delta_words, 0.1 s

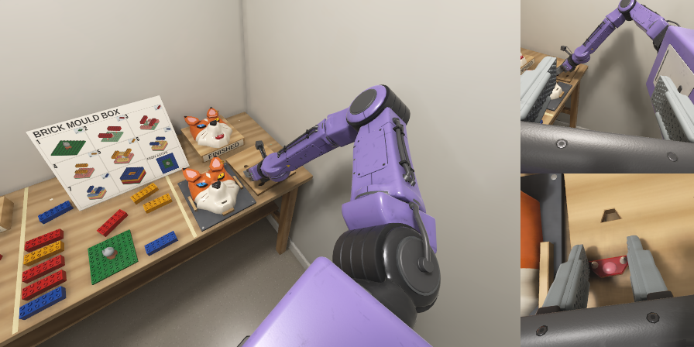R -35 663 611, -42 71 57, 80 0 60, 39. L -381 192 -61, 71 7 70, 70 1 -71, 94. Base. Head -45 48. Camera 699, 0 74 67, 100 0 0

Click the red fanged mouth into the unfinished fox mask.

R up 7 tipaway 0 close 10 L right 0 B500500500
